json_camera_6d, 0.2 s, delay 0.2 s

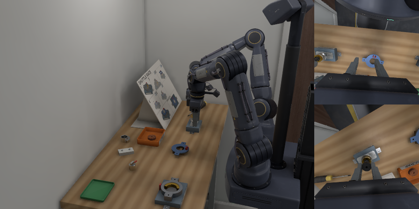R 198 26 1881, 1 92 40, -60 32 -73, 26. L 181 77 1667, 1 92 40, -27 39 -88, 48. Base. Camera 1737, 0 -92 -40
{"right": {"position": [0.198, 0.026, 1.881], "rotation": [0.800, 0.233, -0.553, -0.600, 0.325, -0.731], "gripper": 0.026}, "left": {"position": [0.181, 0.077, 1.667], "rotation": [0.963, 0.103, -0.251, -0.271, 0.386, -0.882], "gripper": 0.048}, "base": [0.000, 0.000, 0.000]}

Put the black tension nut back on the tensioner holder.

{"right": {"position": [0.197, 0.026, 1.882], "rotation": [0.002, 0.400, -0.917, -1.000, 0.007, 0.001], "gripper": 0.017}, "left": {"position": [0.182, 0.077, 1.667], "rotation": [0.963, 0.103, -0.251, -0.271, 0.385, -0.882], "gripper": 0.048}, "base": [0.000, 0.000, 0.000]}
